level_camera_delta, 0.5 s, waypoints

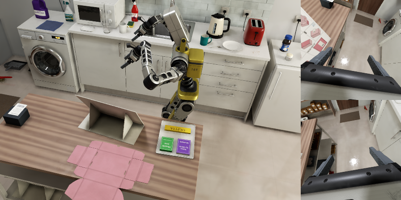R -101 1046 2007, -70 71 9, 12 0 99, 110. L -154 1046 1612, -70 70 10, 14 0 99, 110. Base. Camera 1373, 2 65 76, 100 -3 0

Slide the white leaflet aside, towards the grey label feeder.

R499500500500500500500 L499501499500500500500 B653505539
